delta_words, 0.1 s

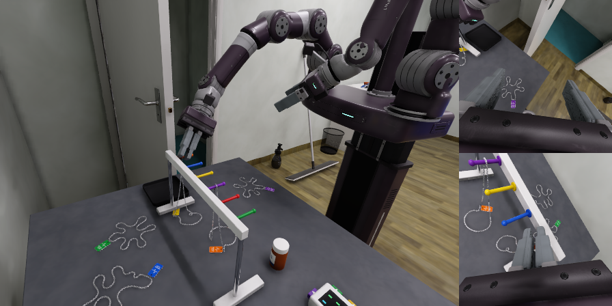R -102 286 557, -25 66 -71, -85 -51 -17, 8. L 179 158 701, -62 63 46, 46 -18 87, 94. Base. Camera 1292, 3 44 90, 100 -6 0

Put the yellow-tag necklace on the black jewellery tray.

R right 0 tipaway 0 open 1 L right 0 tipaway 0 B500500500
